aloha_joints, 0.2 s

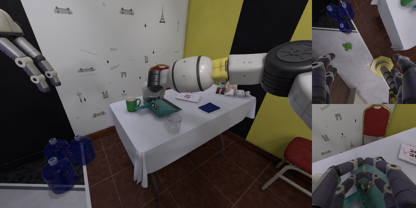R joints 118 11 -119 76 -116 53 -7, 1064 -66 101, 81 0 -59, -1 -100 0, 4, tips 30 -14 234, 29 15 235, -29 13 234, -29 -13 234. L joints 152 42 -124 84 129 -105 121, 647 446 346, 0 0 -100, -6 -100 0, 202, tips 29 117 235, 29 -117 235, -29 -117 235, -29 117 235. Torso joints 345. Camera 185 -8 485, 88 -8 -47, -9 -100 0
[2.646, 0.737, -2.157, 1.466, 2.253, -1.826, 2.108, 1.00, 0.029, 0.117, 0.235, 0.029, -0.117, 0.235, -0.029, -0.117, 0.235, -0.029, 0.117, 0.235, 2.057, 0.191, -2.085, 1.334, -2.024, 0.921, -0.128, 0.02, 0.030, -0.014, 0.234, 0.029, 0.015, 0.235, -0.029, 0.013, 0.234, -0.029, -0.013, 0.234, 0.345]

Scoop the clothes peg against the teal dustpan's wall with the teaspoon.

[2.647, 0.736, -2.157, 1.466, 2.252, -1.826, 2.108, 1.00, 0.029, 0.117, 0.235, 0.029, -0.117, 0.235, -0.029, -0.117, 0.235, -0.029, 0.117, 0.235, 2.071, 0.201, -2.086, 1.370, -2.023, 0.961, -0.089, 0.00, 0.029, -0.002, 0.229, 0.029, -0.003, 0.227, -0.029, -0.003, 0.227, -0.029, 0.003, 0.227, 0.345]
